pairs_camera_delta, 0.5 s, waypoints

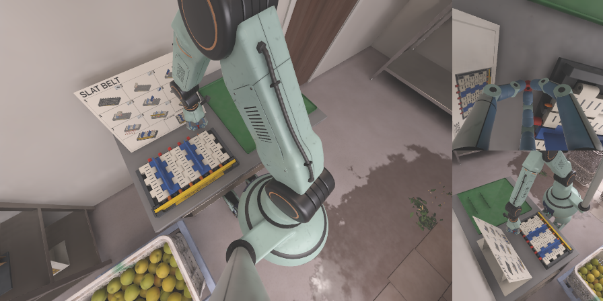R -140 -126 750, 0 37 93, 32 88 -35, 10, tips 0 -12 146, 12 7 146, -11 7 146. Base. Head -34 68. Camera 1481, 0 -38 -93

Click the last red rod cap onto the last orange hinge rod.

position x=+62 y=-46 z=+2 rotation rx=+14.7 ry=+25.8 rz=+21.6 grip=-10 thumb thumb_x=+0 thumb_y=+10 thumb_z=-5 index index_x=-13 index_y=-8 index_z=-7 middle middle_x=+13 middle_y=-8 middle_z=-7 | base forward=+0 left=+0 turn_left=+0.0 | head pan=+0.1 tilt=-0.1
